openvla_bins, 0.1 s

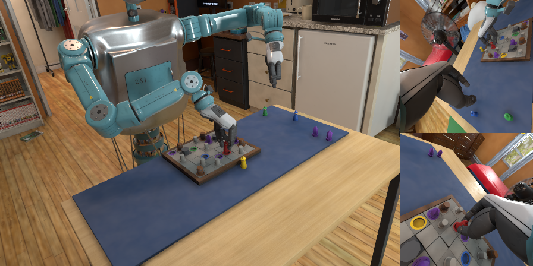R 84 37 979, 11 87 48, 77 23 -59, 3, tips 15 32 124, 16 57 126, 7 44 66. L 261 -182 1103, 11 88 47, 1 -48 88, 14, tips 15 -26 124, 16 -68 126, 6 -43 74. Base. Camera 1341, -11 -87 -48

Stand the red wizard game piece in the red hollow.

128 129 129 128 128 128 0 128 128 128 128 128 128 128 128 128 128 128 128 128 128 128 38 128 128 128 128 128 128 128 128 128 128 128 128
